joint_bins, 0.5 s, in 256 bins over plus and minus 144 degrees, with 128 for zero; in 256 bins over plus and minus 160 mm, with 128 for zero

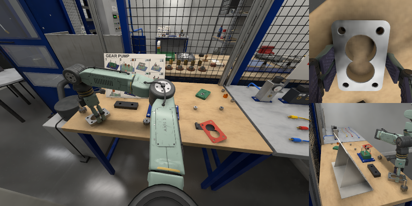R joints -3 105 -83 89 104 -97 -57, 584 409 872, 0 0 -100, 49 87 0, 74. Torso joints 555. Base. Camera 240 16 1296, 76 14 -63, 18 -98 0

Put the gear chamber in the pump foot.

140 132 134 139 126 132 136 136 128 128 128 128
